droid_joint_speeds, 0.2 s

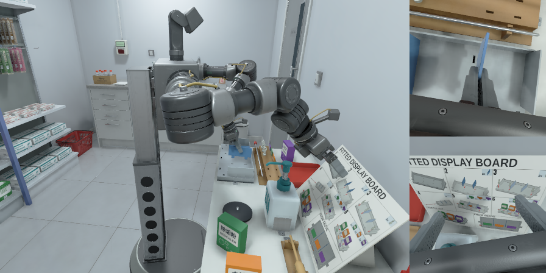R joints 65 97 -57 122 -56 -12 -67, 472 -551 290, 70 0 -72, 0 -100 0, 110. L joints 96 -21 -121 123 -77 -35 38, 367 -38 88, 45 -14 -88, -32 -95 -1, 3. Torso joints 789. Base. Camera 32 -1086 607, 13 92 -38, 99 -13 1

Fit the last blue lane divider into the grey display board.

[0.00, 0.02, -0.01, 0.00, 0.02, 0.01, -0.01, 0.00, -0.16, -0.14, -0.17, -0.16, -0.07, -0.10, 0.27, 1.00, 0.001, 0.000, 0.000, 0.00]
